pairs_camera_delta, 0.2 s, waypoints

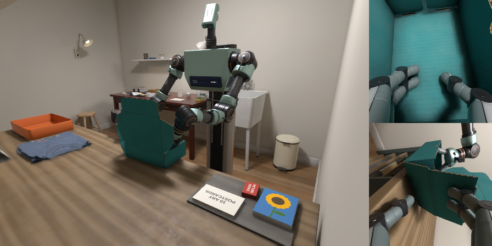R -284 53 1075, 59 40 -70, 9 -89 -44, 55, tips 0 -36 146, 12 37 146, -12 35 147. L -100 142 932, -46 73 51, 63 -13 76, 35, tips 0 26 146, 12 -26 147, -12 -26 147. Base. Camera 1230, -2 -96 -29

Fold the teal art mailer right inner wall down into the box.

R: position x=+5 y=-2 z=-24 rotation rx=+3.4 ry=-8.7 rz=+0.4 grip=+4 thumb thumb_x=+0 thumb_y=-1 thumb_z=+0 index index_x=+0 index_y=+5 index_z=+0 middle middle_x=+0 middle_y=+1 middle_z=+0 | L: position x=+1 y=+7 z=+3 rotation rx=+0.5 ry=+0.3 rz=-0.3 grip=+1 thumb thumb_x=+0 thumb_y=+0 thumb_z=+0 index index_x=+0 index_y=+0 index_z=+0 middle middle_x=+0 middle_y=+0 middle_z=+1 | base forward=+0 left=+0 turn_left=+0.0
